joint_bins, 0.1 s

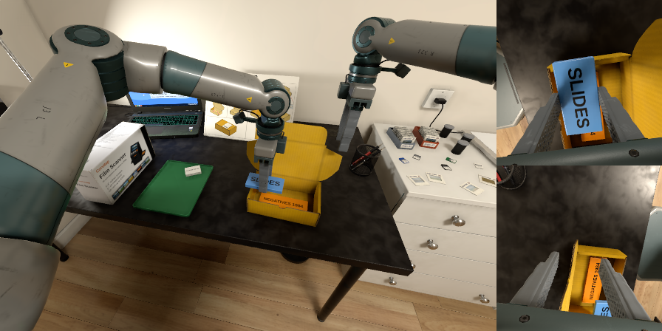R joints 109 21 -104 68 -65 95 -41, 694 -142 220, -12 1 -99, -99 6 12, 60. L joints 109 20 -112 98 -74 74 -21, 598 62 110, 0 1 -100, 100 -6 0, 55. Torso joints 564. Base. Head 12 40. Camera 140 18 559, 75 16 -65, 21 -98 0

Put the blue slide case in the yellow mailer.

128 128 128 128 128 128 128 120 123 122 127 123 125 126 129 103 128 128 128 128 128 128
